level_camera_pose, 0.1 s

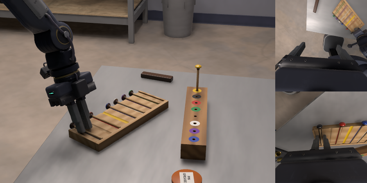R -138 574 952, 27 93 -23, 64 0 77, 13. L -136 297 1254, 0 100 0, -14 0 -99, 110. Camera 607, -1 45 89, 100 1 0
R465644488527593477564500577013 L466574563500600500486500401110

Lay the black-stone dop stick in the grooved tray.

R465642488528593478564500577020
